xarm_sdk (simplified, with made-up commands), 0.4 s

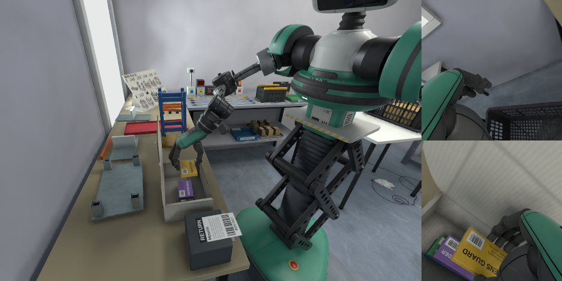R 541 -94 123, 1 -1 -100, 97 -25 1, 48, tips 15 15 124, 21 78 125, 4 78 125, -12 77 122, -28 75 109. L 382 449 302, 0 0 -100, -100 0 0, 96, tips 15 12 123, 21 -106 124, 4 -106 125, -13 -107 122, -28 -104 102. Base. Camera 735 396 501, -44 -77 -47, -88 48 4
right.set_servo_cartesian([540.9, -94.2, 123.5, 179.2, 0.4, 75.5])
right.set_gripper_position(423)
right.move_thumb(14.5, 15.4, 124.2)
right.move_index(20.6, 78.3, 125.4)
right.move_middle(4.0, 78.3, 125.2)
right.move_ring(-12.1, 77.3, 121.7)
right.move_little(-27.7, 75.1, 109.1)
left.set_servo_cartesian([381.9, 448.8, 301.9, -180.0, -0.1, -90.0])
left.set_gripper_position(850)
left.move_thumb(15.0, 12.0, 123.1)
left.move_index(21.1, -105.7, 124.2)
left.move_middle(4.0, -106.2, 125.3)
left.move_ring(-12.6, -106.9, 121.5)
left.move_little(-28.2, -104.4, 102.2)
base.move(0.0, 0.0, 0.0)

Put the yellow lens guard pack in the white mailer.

right.set_servo_cartesian([552.8, -89.2, 65.8, 178.7, 0.5, 75.0])
right.set_gripper_position(295)
right.move_thumb(14.2, 29.4, 122.2)
right.move_index(20.3, 71.3, 124.6)
right.move_middle(3.4, 73.6, 124.3)
right.move_ring(-12.5, 75.4, 121.3)
right.move_little(-27.6, 75.0, 109.1)
left.set_servo_cartesian([381.9, 448.7, 301.5, -180.0, -0.1, -90.0])
base.move(-0.1, 0.1, 0.0)
